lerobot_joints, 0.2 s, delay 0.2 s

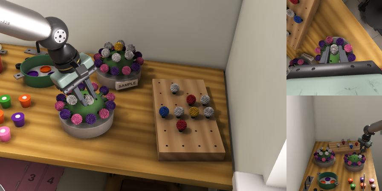R joints -60 37 -77 124 33 39 94, 466 -73 154, 13 -30 -95, -76 58 -29, 24. Torso joints 536. Camera -218 -307 736, 78 9 -62, 14 -99 4
{"j1.pos": -60.2, "j2.pos": 37.0, "j3.pos": -76.9, "j4.pos": 123.9, "j5.pos": 33.2, "j6.pos": 39.2, "j7.pos": 94.0, "grip.pos": 22, "t1.pos": 536.0}

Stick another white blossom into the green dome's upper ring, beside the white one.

{"j1.pos": -56.4, "j2.pos": 39.7, "j3.pos": -71.6, "j4.pos": 122.3, "j5.pos": 36.1, "j6.pos": 37.6, "j7.pos": 94.0, "grip.pos": 19, "t1.pos": 535.9}
